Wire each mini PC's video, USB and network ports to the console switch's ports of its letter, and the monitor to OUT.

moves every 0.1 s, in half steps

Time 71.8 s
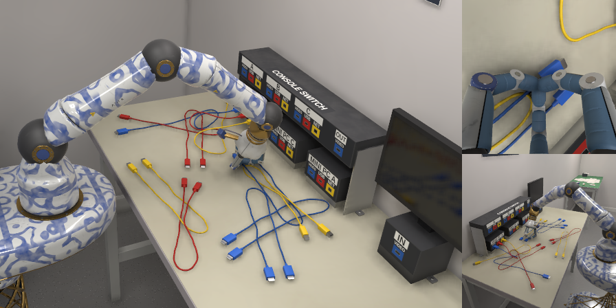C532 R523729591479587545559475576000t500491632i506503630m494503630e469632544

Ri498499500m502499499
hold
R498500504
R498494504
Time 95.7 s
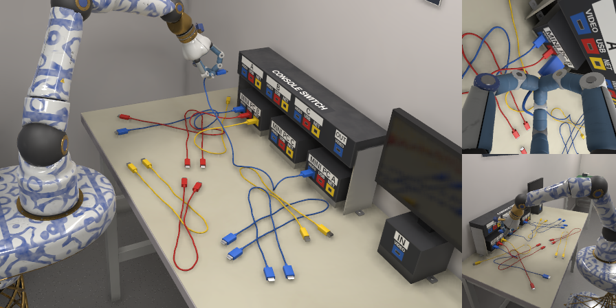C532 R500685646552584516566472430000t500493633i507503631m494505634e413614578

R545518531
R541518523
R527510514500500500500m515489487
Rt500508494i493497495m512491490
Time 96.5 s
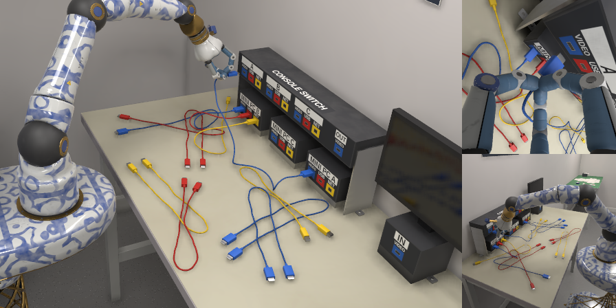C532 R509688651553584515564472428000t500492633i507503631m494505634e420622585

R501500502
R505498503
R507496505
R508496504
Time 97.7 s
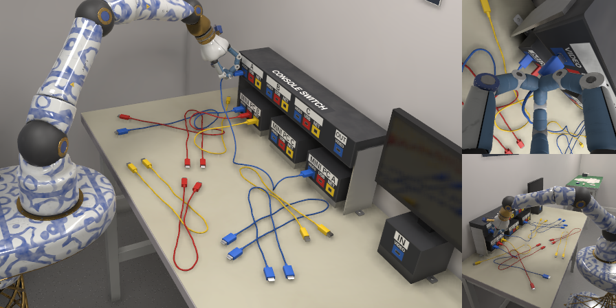C532 R514688653552584516565473429000t500492633i507503631m494505634e424625586

R513498500510496503500t500509494
R514498499511494504500t500510493i492496494m514490488
R517498502509494505500t500511492i491495493m515489487
R518498504t500512491i490495492m516489486
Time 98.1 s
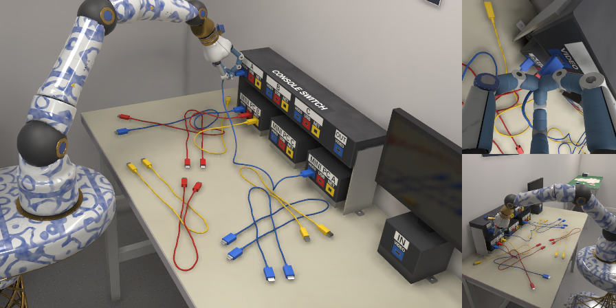C532 R515688653549584523568480430000t500492633i507503631m494505634e426623583

R519498505503500500500
R521502507
R518500506
R522500505
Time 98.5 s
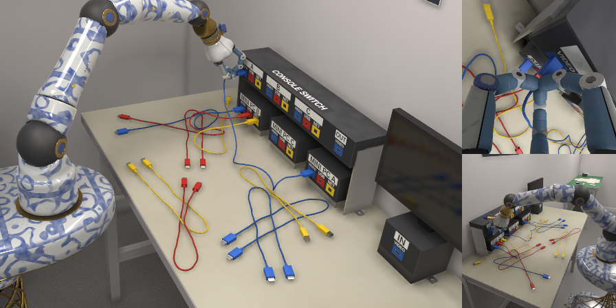C532 R516687654549584524568480429000t500492633i507503631m494505634e428624583

R525500509
R527500509
R532500511
R533502510
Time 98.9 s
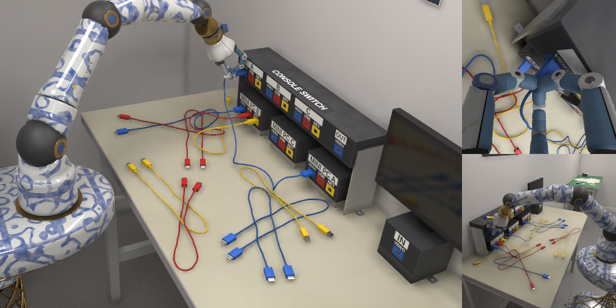C532 R517687654548584524568481430000t500491633i506502630m493505634e429625584

R504504502500500500500
R504502502502500499500
hold
hold
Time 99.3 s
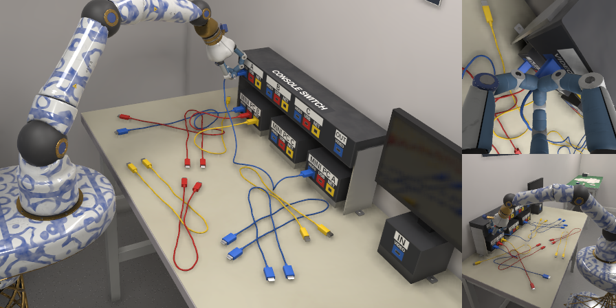C532 R517687654548584524568481430000t500491634i506503630m493505634e429624583

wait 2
R507500499
R506500498t500508493i494498495m512492489
R502500496t500499497i502502499m502498495
R495498494t500493499i508505502m493503498
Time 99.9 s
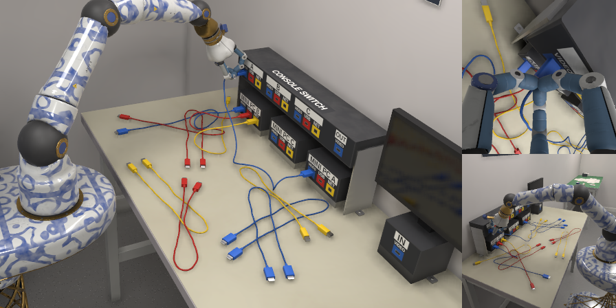C532 R517687654549584524568481430002t500490633i507503630m493505633e428623583

R483490488t500492500i508506503m491504499
R469480484t500492500m491504500
R454468478t500497500m496502501
R445464469500496500500
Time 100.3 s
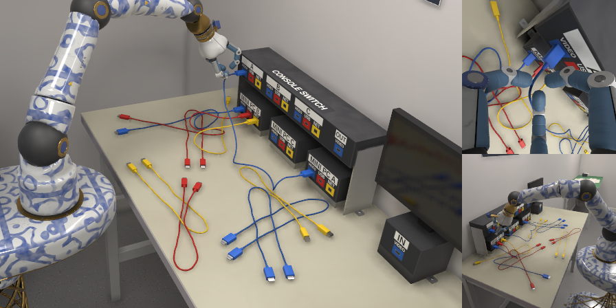C532 R510683650549584525568481430019t500482632i514509633m485509632e423618579

R451472460497470500500i501500500
R464486457496442501500
R482500458495426504500
R490506462495418504500
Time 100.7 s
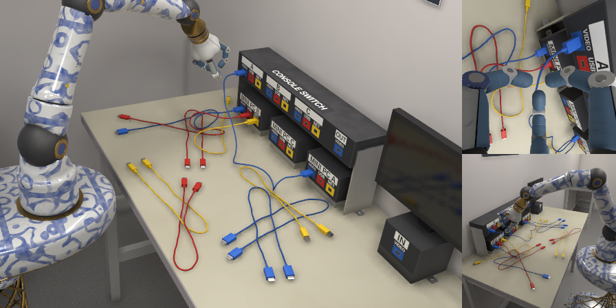C532 R502681642534585540591480464019t500483632i515508633m485509633e423607564

R495508465494412502500
R497508467494412502500
R497510467496412501500
R497512467496410501500
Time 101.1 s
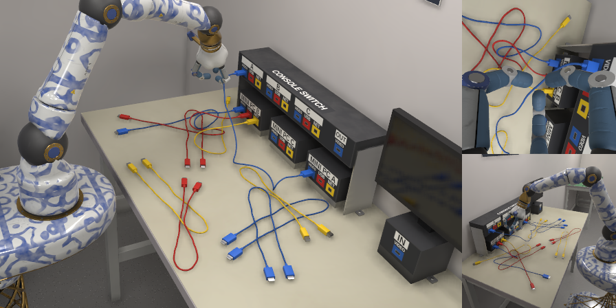C532 R500683635505587549594479527019t500483632i515508633m485509633e434607554

R498510468496410501500
R496510470496412501500
R496512470497414500500
R496512470496414498500
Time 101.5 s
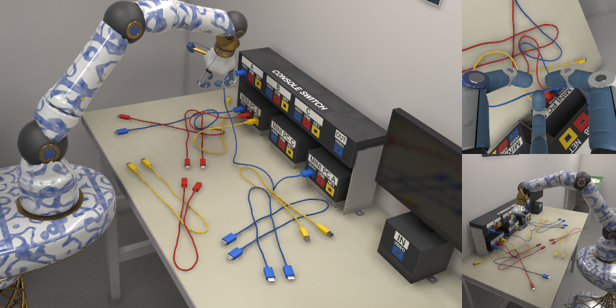C532 R498685628476588541560480578019t500483632i515508633m485509633e448614554

R495510471496414498500
R492510471496412498500
R492512471498412497500
R492512471498412497500
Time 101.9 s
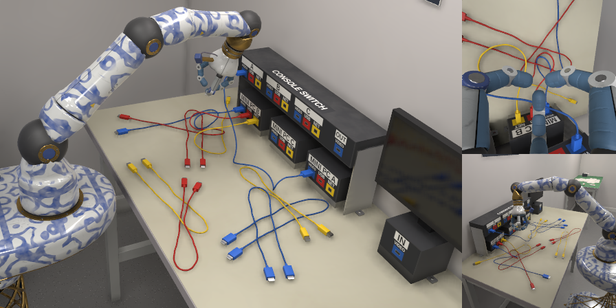C532 R496687622460590518501481598019t500483632i515508633m485509633e457625559

R490512472498414497500
R490512472499414498500
R490510472500414497500
R489510470500412497500
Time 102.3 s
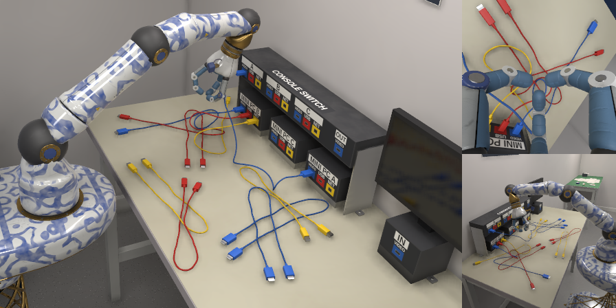C532 R494689615459591491442481579019t500483632i515508633m485509633e460632564

R488510472500414497500
R488510472500414497500
R488510472502414496500e468468502
R488508472503414498500e464458493
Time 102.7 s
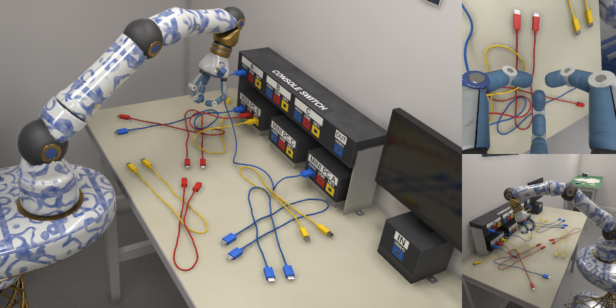C532 R492692608473592470406482529019t500483632i515508633m485509633e456628566

R486508470502414499500e466456483
R489510470502414499500
R491516469503416500500
R495524471503424500500
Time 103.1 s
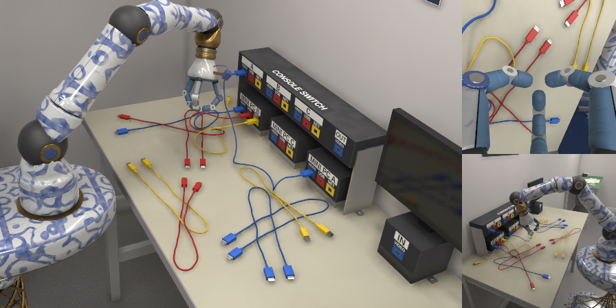C532 R490695601495592462407482468019t500483632i515508633m485509633e449619561

R505544478503444500500
R514558489501466502500
R519558495
R516546498502496499500
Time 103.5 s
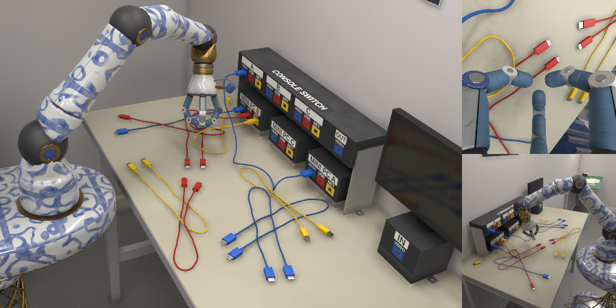C532 R493706599502593462416481449019t500483632i515508633m485509633e450618559

R507526499502500499500
hold
hold
hold
R502516493497500500500
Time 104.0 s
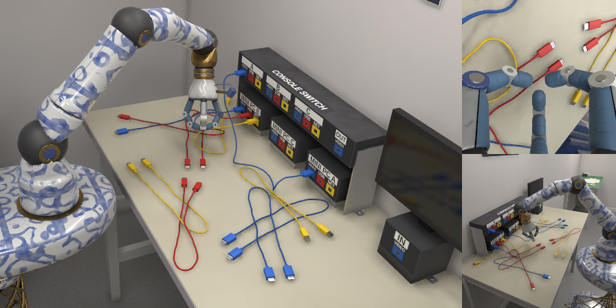C532 R494708599503593463416482449019t500483632i515508633m485509633e451619559

R503536488492500499500
R505558481486500501500
R504568476483500501500
R504562479486500498500
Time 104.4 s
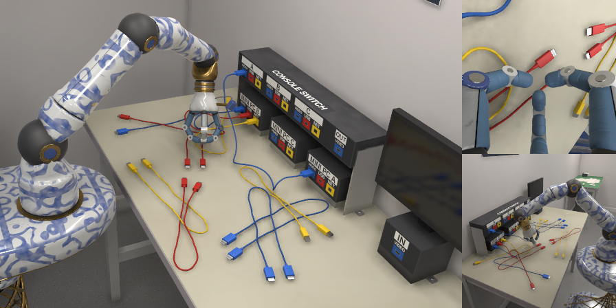C532 R495719595502589454416477451019t500483632i515508633m485509633e454625563

R502546483490500497500
R500530487494500499500
R501522492
R501518492
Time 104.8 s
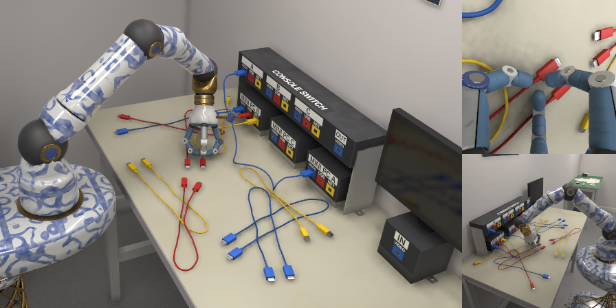C532 R495727592503587450416475452019t500483632i515508633m485509633e456629566

R501516492
R501510494
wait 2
R499506498
Rt500502501i497499500m501499501
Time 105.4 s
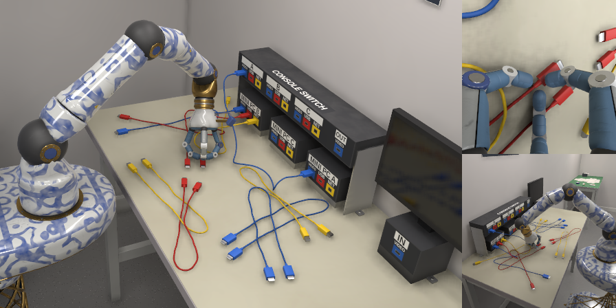C532 R495728591503587450416475452018t500483632i515508633m486509632e457629565

R500506497t500504501i495498500m503497501
hold
R500506497t500504501i495497500m503497501
Rt500504500m504497500
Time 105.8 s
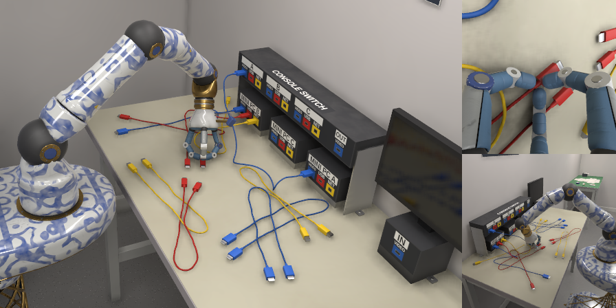C532 R495729591503587450416475452010t500487633i512507633m489507633e457629565

Rt500505500i496497500m504497500
Rt500505500i496497500m505497500
Rt500500499m501500500
Ri495496500m500500499
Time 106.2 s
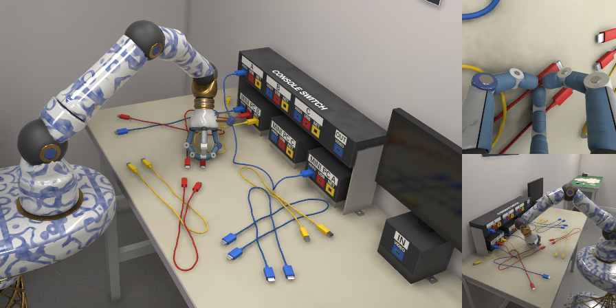C532 R495728591503587450416475452007t500489633i511507633m490505634e457629565

hold
hold
hold
Ri495497499
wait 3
Rt500501499i497498498m503498498
Rt500505497i492495494m508496494
Rt500509494i487492490m513493490
Rt500509494i486492491m513492489
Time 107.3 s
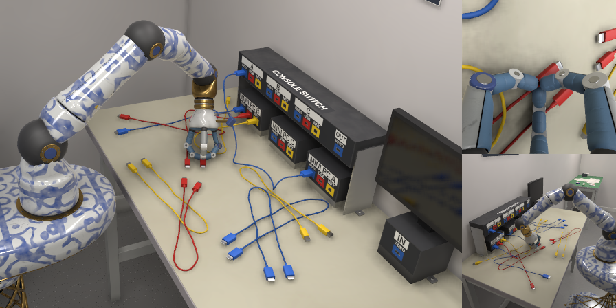C532 R495729591503587450416475452001t500490632i506504629m492506632e457629565

Rt500507495i492496496m510493492
R500498500t500508494i492495495m511492490
R500494500t500509494i491495494m512492490
R500484503t500508495i493496496m511493492
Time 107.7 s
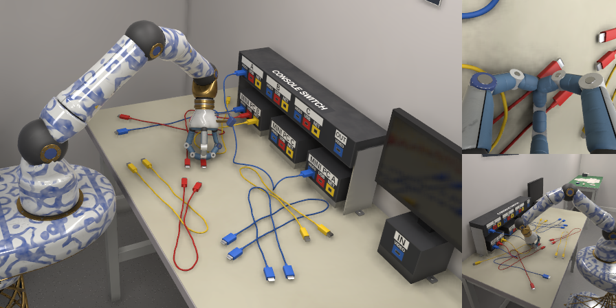C532 R495729591503587450416475452001t500491632i505503629m492506632e457629565

R499474506t500506496i494497497m509494493
R497462510t500507496
R499456511
R500458510
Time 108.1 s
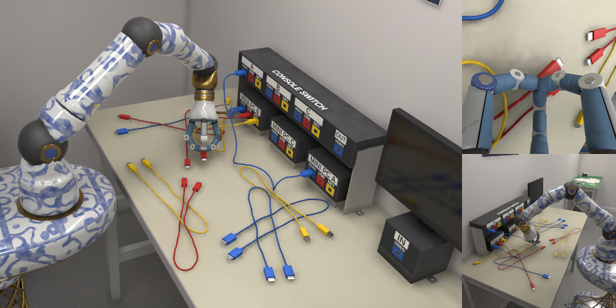C532 R495721593503587450416475452001t500491632i505503630m492506633e455626565

R501468507
R499482506
R500494503
hold
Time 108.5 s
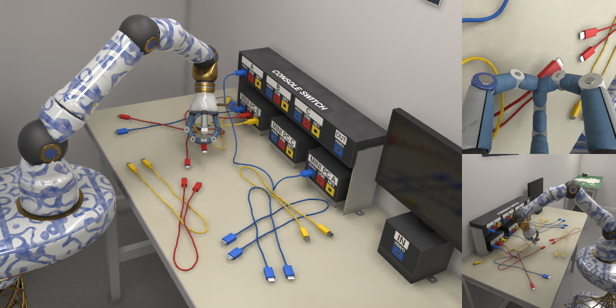C532 R495717594503587450416475452001t500491632i505503630m492506633e454625564

hold
R499482498
R500466497500504500500
R513462490500522500500
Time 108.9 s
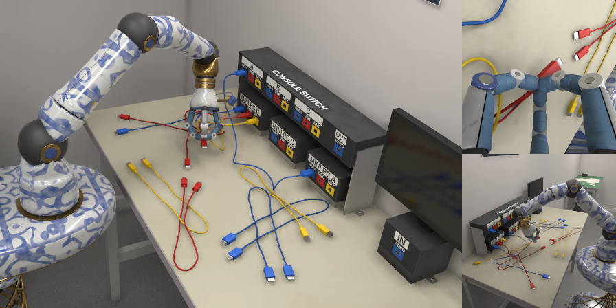C532 R495712593502587450415475454001t500491632i505503630m492506633e453624564

R524472481498544501500
R531488475498562501500t500508495i493496496m510493492
R535496470498572501500t500507495
R538500467498576501500
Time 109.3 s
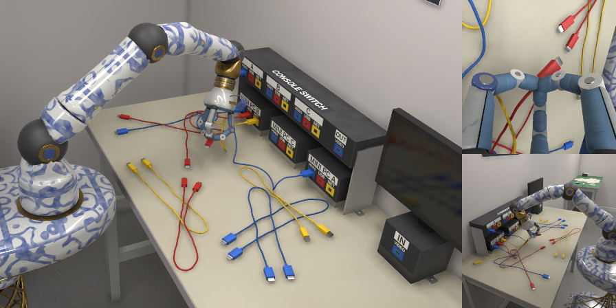C532 R501710588478586454403474497000t500491633i505503630m492506633e459629562

R537500466498576501500
R537500466498576501500
R537502466498576501500
R537502466498576501500
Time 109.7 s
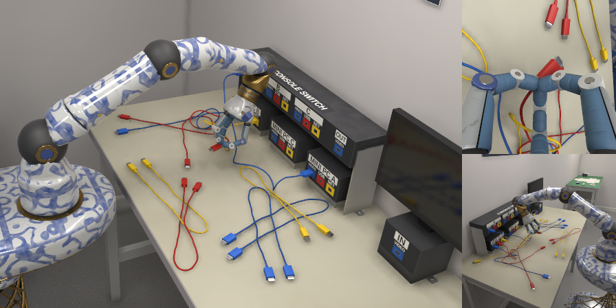C532 R508710582456585472417474550000t500491633i505503630m493506633e468637557

R535500464498576501500
R534500465500576503500
R534502465500576503500
R534500465501576502500t500508494
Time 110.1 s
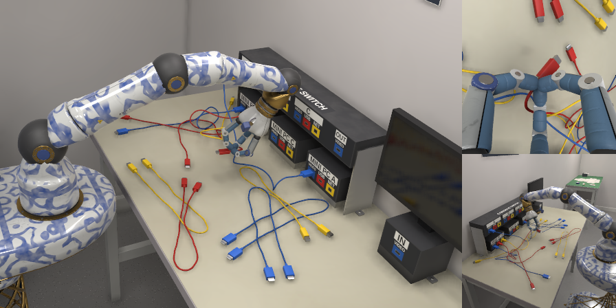C532 R515710575447585499457474586000t500491633i505503630m493506633e474641548

R533500464501576502500
R531500462501576502500m510492491
R533500464501576502500t500509494i491495494m512492490
R531498465501576502500t500510493i490494493m513491489
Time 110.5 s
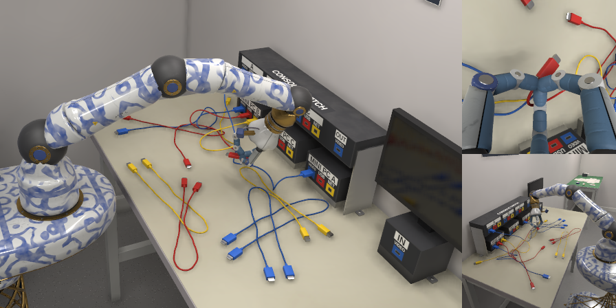C532 R522710569453584528510473596000t500491633i505503630m493506633e475638536

R531498465501578502500i489494492m514490488
R531500465503576500500t500511492
R531500465503576500500
R530498466500576500500e467454478
